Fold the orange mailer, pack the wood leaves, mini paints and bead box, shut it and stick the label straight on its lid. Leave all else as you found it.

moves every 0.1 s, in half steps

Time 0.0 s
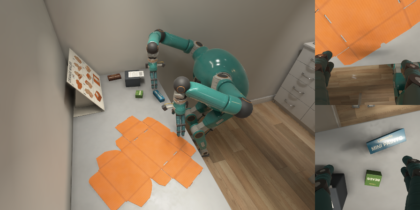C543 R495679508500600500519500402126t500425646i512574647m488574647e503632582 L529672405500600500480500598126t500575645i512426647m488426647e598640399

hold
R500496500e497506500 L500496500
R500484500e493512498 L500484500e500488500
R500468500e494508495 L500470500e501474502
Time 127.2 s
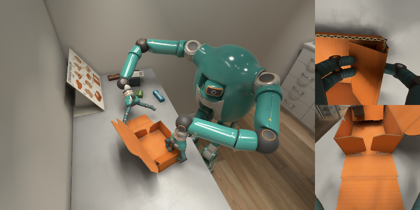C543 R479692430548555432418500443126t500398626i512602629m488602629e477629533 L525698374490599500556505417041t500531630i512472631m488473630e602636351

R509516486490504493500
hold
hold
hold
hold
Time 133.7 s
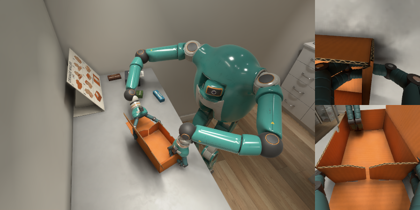C543 R492696410548550428417500444126t500418641i512581641m488581642e477643522 L528704370488599502556508418007t500514625i512489627m488489628e606640350

Rt500522508i500482507m500480507 Lt500487496
Lm500512494
Rt500521508m500481507 L500510503
Lt500489496i500509495m500511494
Rt500515506i500487506m500486506 Lt500490496i500508495m500510494
Rt500505502i500496502m500496502
Rt500499500i500501500m500501500 Lt500491497i500507496
Rt500498499i500502499m500502499
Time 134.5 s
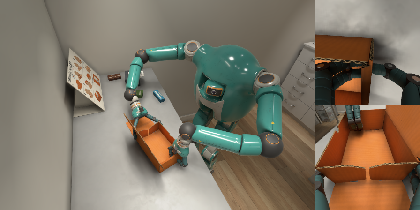C543 R492696410548550428417500444126t500416640i512584640m488583641e477643522 L528704370488599502556508418007t500514626i512490628m488490629e607640350

Rt500497498i500502498m500503498 Lm500509495
Rt500497497i500503498m500503497
Rt500486489i500515491m500514490
Rt500484487i500518489m500518488
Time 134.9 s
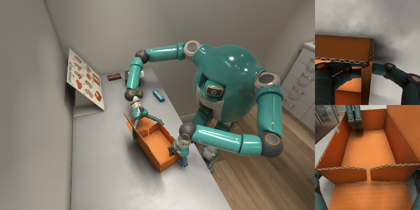C543 R493697410548550428417500444126t500407633i512594634m488592635e477643521 L528704370488599502556508418007t500514626i512490628m488490629e607640350

Rm500514491
Rt500494495i500505497 Lt500492498
Ri500501500
Ri500499501
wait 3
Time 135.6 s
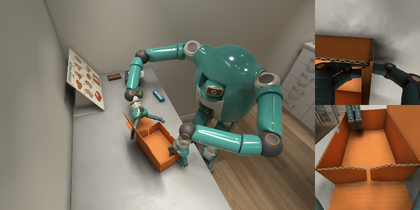C543 R493697410548550428417500444126t500398625i512602629m488601630e477643521 L528704370488599502556508418007t500514627i512490628m488490628e606640350

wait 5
R496500505
R477498533e506510531
R454496565
R438492590e513504570
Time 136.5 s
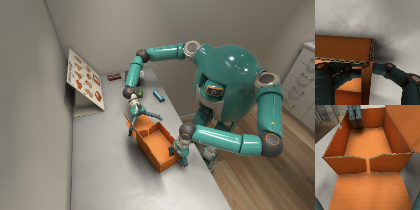C543 R488696417548550428417500444126t500398625i512602629m488601630e478644528 L528704370488599502556508418007t500514627i512490628m488490628e606640350

R432484599e514492572
R435474597509498506500e510464560
R444462582518496514500
R467454545519484531500
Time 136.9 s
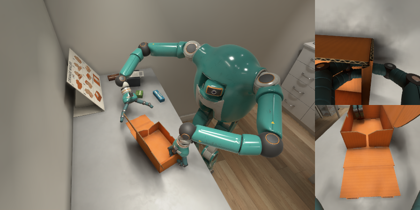C543 R474690437546557432418499443126t500398625i512602629m488601630e480637541 L528704370488599502556508418006t500514627i512490628m488490628e606640350

R490454513517470545500
R500452497515464554500 Lt500493499m500509495
R502454493514462552500
R508464487512458546500
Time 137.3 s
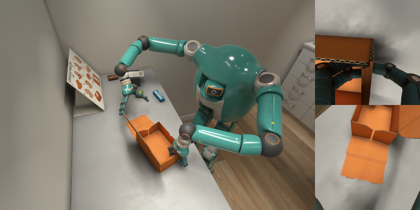C543 R472680439535579450438479424126t500398625i512602629m488601630e479626538 L528704370488599502556508418006t500514627i512490628m488491628e606640350

R515476476511456537500 Li500506496
R517480470508454534500 Lm500508495
R517480470508454534500 Li500505497
R518480471511454534500e493478445
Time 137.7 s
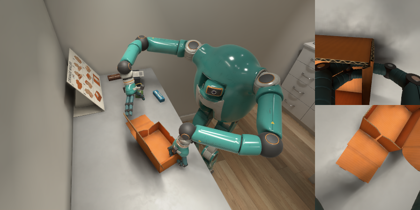C543 R476676434526591466475472407126t500398625i512602629m488601630e476623527 L528704370488599502556508418006t500514628i512491627m488491628e606640350

R516482475510456533500e496476448
R511490484504472519500
hold
R500500500500500500500
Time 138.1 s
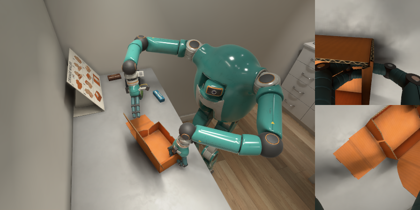C543 R478673431517595475499474403126t500398625i512602629m488601630e476620520 L528704370488599502556508418006t500514628i512491627m488491628e606640350

hold
hold
Rt500504504i500496503m500498502
Rt500512511i500487510m500489509
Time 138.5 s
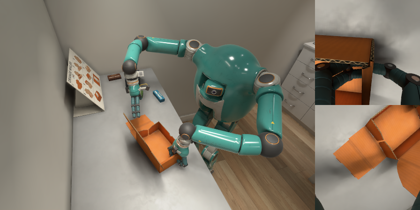C543 R478673431517595474499474403126t500400628i512600631m488600630e476620520 L528704370488599502556508418006t500514628i512491627m488491628e606640350

Rt500521516i500478514m500479514
Rt500522515i500477514m500476514
Rt500516510i500483509m500483509
hold
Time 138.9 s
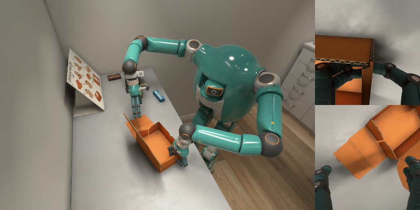C543 R478673431517595474499474403126t500423644i512576645m488576645e476620520 L528704370488599502556508418006t500514628i512491627m488491628e606640350

hold
Lt500493497i500504498m500507496
R502502493500498500500t500505500i500495500m500494500
R521500459490486503500t500512500i500487500m500487500
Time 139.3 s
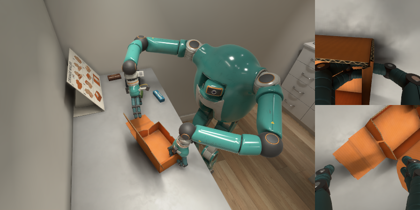C543 R479673429517595474500473404125t500428646i512570647m488570647e476620520 L528704370488599502556508418006t500514628i512491628m488491628e606640350

R541498419481476504500t500511500i500488500m500488500 L503508500498500501500
R552496400478470507500t500510500i500489500m500488500 L503508498492500506500
R553494397475470507500t500507500i500489500m500488500e502516433 L505506494484498512500
R552496400475470507500t500506500i500488500m500488500e505516434 L507506492482498516500
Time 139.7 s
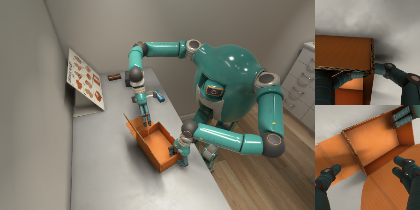C543 R489672411520591463520460411099t500440646i512557647m488556647e476624507 L528704370483599495556506417006t500514628i512491627m488491628e608640349

R552496400475470507500t500505500i500489500m500488500e510520430 L505506496483498518500
R553496397475470507500t500507499i500488496m500488494e514522429 L503506498483498518500
R553496397475470507500t500508499i500488491m500488490e520522427 L503504498483500518500t500492497i500506499m500509496
R552500400475470507500t500509499i500493493m500494493e524526426 L503504498488500511500
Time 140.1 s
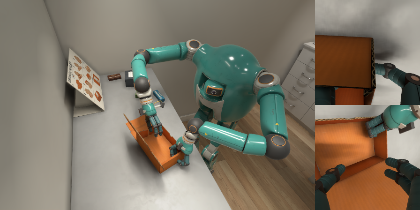C543 R502671386527583451543445429072t500450645i512539641m488538639e479628490 L528704369470594482556502417005t500513628i512491627m488491629e612640348

R552496400475470507500t500509497i500495493m500496495e529524425
R552502400474472505500t500509493e534526426 Lt500493497i500505498m500508495
R554506402475476504500t500509491m500499498 Lt500495498i500503500m500506496
R559514405476482501500t500508499i500496499m500496499 Lt500496498i500502500
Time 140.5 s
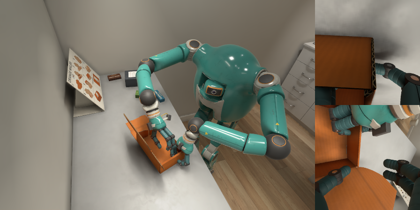C543 R514671364535574443558435450056t500462638i512535636m488536636e487634474 L528704369470593481556502417005t500513628i512491628m488491629e612640348

R559528415476488498500t500499501i500501500m500500499 Li500501500
R537544447483494498500t500500497i500501500m500501500 L500508497497500500500t500497499i500502500m500505496
R513552478t500505497i500497499m500497499 L502510499496500498500
R502544496t500500497i500501500m500501500 L502512499496500498500
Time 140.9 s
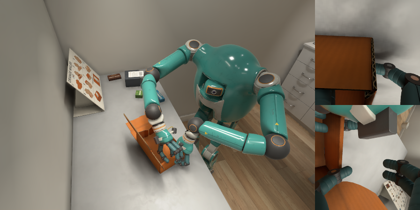C543 R521679354538568438559430459054t500464637i512535636m488535636e494643465 L528704369470593480556501417005t500513628i512490628m488491629e612640348

R500532500t500499498 L502514499496500498500t500496499i500503499m500506497
R500532500 L502516499495500496500
R500538500t500494500 L502518499495500496500t500495498i500503499m500506497
R503542500t500491503 L502520499m500507497
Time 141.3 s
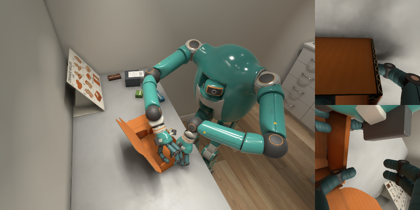C543 R521682354537568437560431460046t500473630i512536636m488536636e495644465 L528705369472593478556497418005t500513627i512491628m488491628e610640349

R503542500t500487505 L502520499t500494498i500504499
R504538499t500484506 Lt500493498m500507497
Rt500480507e500512500 Lt500492498i500505499
Rt500477508
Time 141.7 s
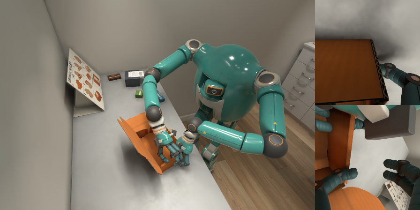C543 R521683354536569437560431460044t500474628i512536636m488536636e495644465 L528706369472593477556497417005t500514628i512491628m488492628e610641349

Rt500475509 Li500505498
Rt500473508
Rt500472507
Rt500471506
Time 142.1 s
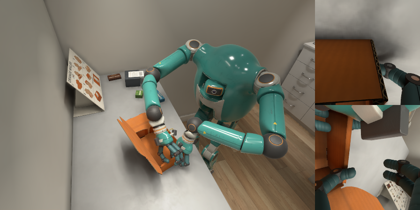C543 R521682354536569437560431459047t500471630i512536636m488536636e495643465 L528706369472593477556497418005t500513628i512491628m488492628e610641349

Rt500471505
Rt500472505
Rt500475505i500499499m500499499
R498516501t500496501i500495495m500495495
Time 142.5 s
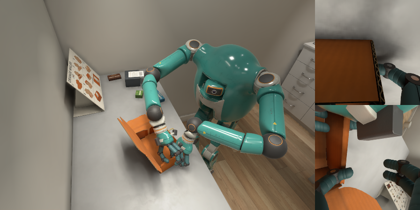C543 R521682354536569438561432459051t500466631i512535635m488535635e495643465 L528706369472593477557497418005t500513628i512491629m488491628e610641349

R495478504t500500499 Lt500494498i500504498
R481450524504502495500t500502499i500499500m500499500 L502514499503500500500
R456436558512506499500t500510497i500496501m500496501 L502516499504500502500m500506498
R440456586520508503500t500515495i500490499m500491499 L502522499504500502500
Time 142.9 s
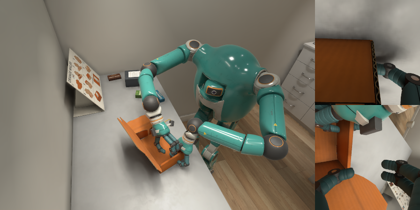C543 R515672363534574442559435452041t500471629i512530633m488530633e490638469 L528706369470593479556499417005t500513627i512491628m488491628e611642348

R438472594524510505500t500499501i500499498m500499498e458454567 L502530499
R442484596525512506500t500494502e462456569 L502532499
R446494601524514509500e468462570 L503530498t500492497i500503500m500505499
R449506601524514509500i500502499e472468569
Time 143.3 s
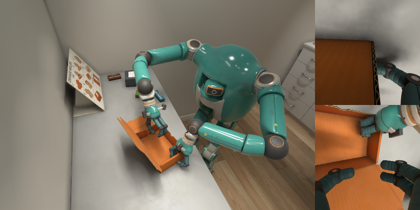C543 R503669385524585452557448437044t500469630i512530631m488530631e481628484 L528707369470593480556501417005t500513627i512491626m488492628e612642349

R452508602524516509500 Lt500491496i500504500m500506498
R452512602527516509500 Lm500506498
R452508602526516511500 Lt500490496
R450514600522514509500
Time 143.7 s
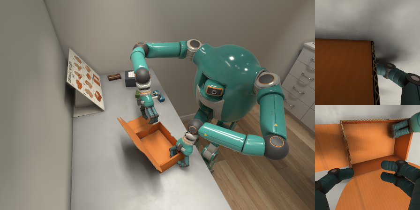C543 R492671408512593466552465422044t500468630i512530630m488530631e477622500 L528707369470593480556501417005t500513627i512491626m488492628e612642348

R449524599520510507500e492484569
R447534595516506505500e494492572
R446542591511502504500e498502577
R445548589507500502500e502508579
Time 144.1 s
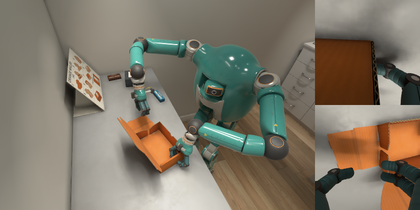C543 R481679429507597475550475417044t500468630i512530630m488530631e475621516 L528707369470593480556501417005t500513627i512491626m488492628e612642348

R444548588505500504500e506506578
R458538564e507504555
R481518527
hold
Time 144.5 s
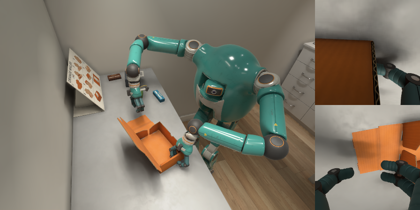C543 R474685441505597476550477417044t500468630i512530630m488530631e477622528 L528707369470593480556501417005t500513627i512491626m488492628e612642348

hold
hold
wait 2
R496502495
hold
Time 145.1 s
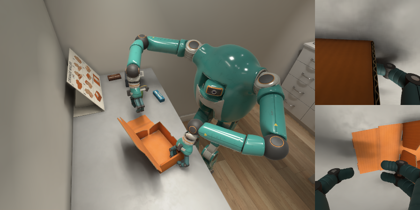C543 R473685440505597477550477417044t500468630i512530630m488530631e476622528 L528707369470593480556501417005t500513627i512491626m488492628e612642348

hold
R498510497
R498548497
R499586498
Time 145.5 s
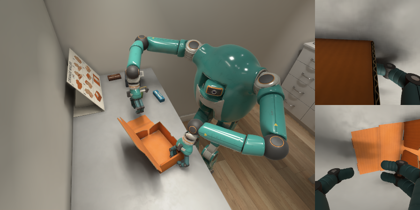C543 R473689440505597477550477417044t500468630i512530630m488530631e476624527 L528707369470593480556501417005t500513627i512491626m488492628e612642348

R499592498
R499574496
R499554496
R500538497
